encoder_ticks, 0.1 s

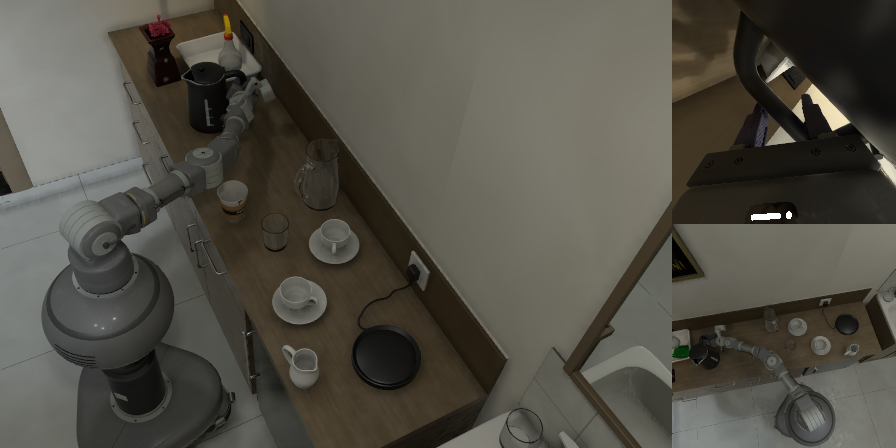R joints 27 98 81 40 -23 8 -37, 899 -18 121, 90 34 -26, -18 85 49, 48. Torso joints 78. Camera -773 -796 1530, 63 16 -76, 30 -95 6
2356,3168,2975,2497,1788,2138,1628,48,78

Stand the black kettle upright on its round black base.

2359,3162,2969,2504,1795,2137,1642,45,78
